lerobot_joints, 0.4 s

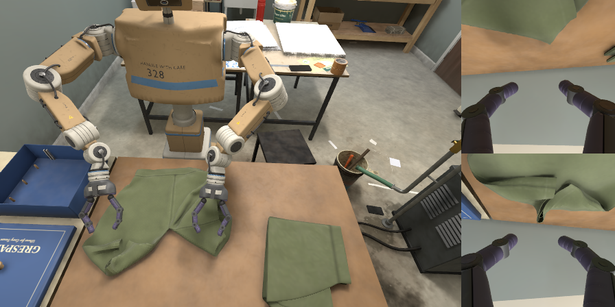R joints 90 19 -121 77 -19 -33 38, 646 -150 915, 79 17 -59, -20 98 0, 53, tips 0 -35 146, 0 35 146. L joints 91 22 -120 79 -22 -36 41, 644 187 917, 80 -9 -59, 11 99 0, 54, tips 0 36 146, 0 -34 147. Torso joints 514. Base. Camera 936 232 1630, -66 2 -75, -2 100 4
{"right_j1.pos": 89.9, "right_j2.pos": 19.2, "right_j3.pos": -120.6, "right_j4.pos": 76.7, "right_j5.pos": -19.0, "right_j6.pos": -32.5, "right_j7.pos": 37.5, "right_grip.pos": 42, "right_thumb_x.pos": 0.0, "right_thumb_y.pos": -35.5, "right_thumb_z.pos": 145.8, "right_index_x.pos": 0.0, "right_index_y.pos": 34.5, "right_index_z.pos": 146.5, "left_j1.pos": 90.6, "left_j2.pos": 22.2, "left_j3.pos": -120.5, "left_j4.pos": 79.1, "left_j5.pos": -22.1, "left_j6.pos": -35.9, "left_j7.pos": 41.1, "left_grip.pos": 42, "left_thumb_x.pos": 0.0, "left_thumb_y.pos": 35.7, "left_thumb_z.pos": 146.2, "left_index_x.pos": 0.0, "left_index_y.pos": -34.5, "left_index_z.pos": 146.8, "t1.pos": 514.0, "forward.pos": 0.0, "left.pos": 0.0, "turn_left.pos": 0.0}

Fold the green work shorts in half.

{"right_j1.pos": 97.3, "right_j2.pos": 22.9, "right_j3.pos": -114.7, "right_j4.pos": 87.4, "right_j5.pos": -36.3, "right_j6.pos": -30.5, "right_j7.pos": 46.0, "right_grip.pos": 51, "right_thumb_x.pos": 0.0, "right_thumb_y.pos": -40.4, "right_thumb_z.pos": 145.8, "right_index_x.pos": 0.0, "right_index_y.pos": 40.4, "right_index_z.pos": 146.5, "left_j1.pos": 98.6, "left_j2.pos": 25.2, "left_j3.pos": -115.9, "left_j4.pos": 89.5, "left_j5.pos": -39.7, "left_j6.pos": -33.3, "left_j7.pos": 51.4, "left_grip.pos": 51, "left_thumb_x.pos": 0.0, "left_thumb_y.pos": 40.5, "left_thumb_z.pos": 146.2, "left_index_x.pos": 0.0, "left_index_y.pos": -40.3, "left_index_z.pos": 146.8, "t1.pos": 513.7, "forward.pos": 0.2, "left.pos": 0.2, "turn_left.pos": 0.0}
